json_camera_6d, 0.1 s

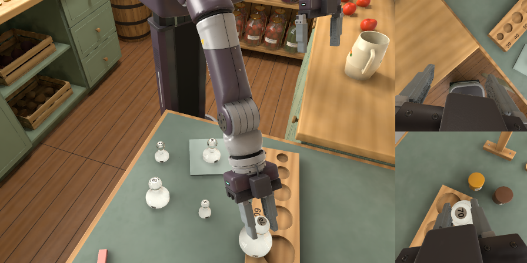R 126 188 570, 23 96 15, -93 26 -25, 35. L 330 -237 789, 14 91 39, -94 24 -23, 94. Camera 657, 0 -69 -73
{"right": {"position": [0.126, 0.188, 0.570], "rotation": [0.280, 0.085, -0.956, -0.933, 0.259, -0.250], "gripper": 0.035}, "left": {"position": [0.330, -0.237, 0.789], "rotation": [0.299, 0.336, -0.893, -0.944, 0.239, -0.226], "gripper": 0.094}}

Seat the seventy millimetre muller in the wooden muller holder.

{"right": {"position": [0.155, 0.193, 0.563], "rotation": [0.302, 0.075, -0.950, -0.920, 0.284, -0.270], "gripper": 0.025}, "left": {"position": [0.330, -0.237, 0.789], "rotation": [0.299, 0.336, -0.893, -0.944, 0.239, -0.226], "gripper": 0.094}}
